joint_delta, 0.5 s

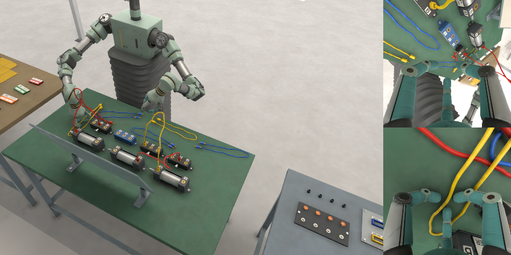R joints 63 20 -81 74 -144 99 118, 545 -109 -1, 0 0 -100, 8 100 0, 28, tips 0 -22 133, 19 11 132, -19 11 132. L joints 30 53 1 113 142 -135 -104, 430 329 241, 19 -51 -84, 96 -10 27, 40, tips 0 28 147, 24 -14 147, -25 -14 146. Torso joints 435. Base. Camera 1329 1013 1234, -64 -28 -71, -46 89 6

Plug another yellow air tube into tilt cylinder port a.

R494495500486500491496486t500507501i494497501m506497501 L502499498497500499499499t500500500i500500500m500500500 B500500500
